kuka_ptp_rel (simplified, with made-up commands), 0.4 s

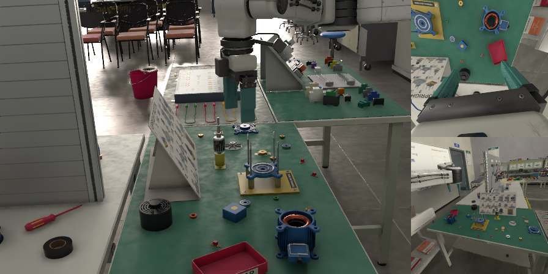R joints 46 85 -80 88 85 -100 41, 927 -101 1062, 0 0 -100, 0 100 0, 94. Torso joints 455. Base. Camera 1246 807 1369, -24 -90 -36, -96 28 -5

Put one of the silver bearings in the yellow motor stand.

PTP_REL {A1 -0.02, A2 -0.01, A3 -0.01, A4 -0.10, A5 -0.01, A6 0.02, A7 -0.08}
SET_base({forward 5.2, left 57.8, turn_left -9.89})
